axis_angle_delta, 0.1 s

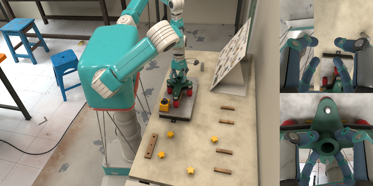R 350 -7 151, 0 -3 -100, -83 -56 2, 41, tips 0 -26 123, 28 0 123, 0 28 123, -25 0 122. L 338 323 211, -1 0 -100, 77 63 -1, 41, tips 0 27 123, 27 0 123, 0 -27 123, -27 0 123. Base. Camera 361 -1049 983, -17 74 -66, 99 11 -13

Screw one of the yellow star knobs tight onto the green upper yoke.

right position: -0.1 -0.6 1.7; rotation: 0.00 0.03 1.00 1.5; gripper: 5.0; thumb: 0.0 -0.5 0.0; index: 0.3 0.0 0.0; middle: 0.0 0.3 0.0; ring: -0.6 0.0 0.1
left position: 0.0 0.0 0.0; gripper: 4.1; thumb: 0.0 0.0 0.1; index: 0.1 0.0 0.0; middle: 0.0 0.0 0.0; ring: 0.0 0.0 0.0
